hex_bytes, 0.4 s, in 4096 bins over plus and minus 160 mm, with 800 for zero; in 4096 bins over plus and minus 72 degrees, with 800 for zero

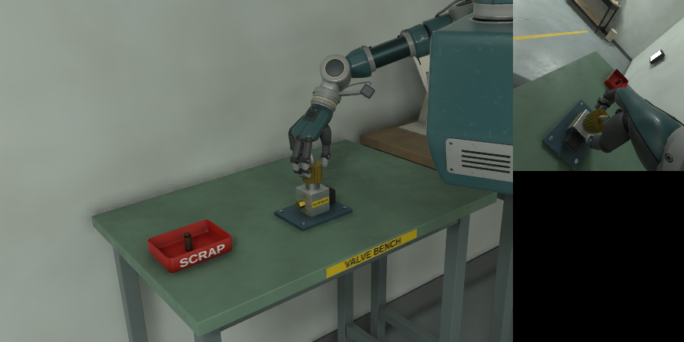R 103 486 1219, 1 100 0, -70 0 -72, 54, tips 15 12 124, 24 81 125, 6 81 125, -10 40 66, -22 39 60. Base. Camera 604, -2 37 93, 100 6 0

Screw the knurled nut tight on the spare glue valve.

7DA7E18038037FC2B46FD800800800800800800800800800800800800800800800800800800
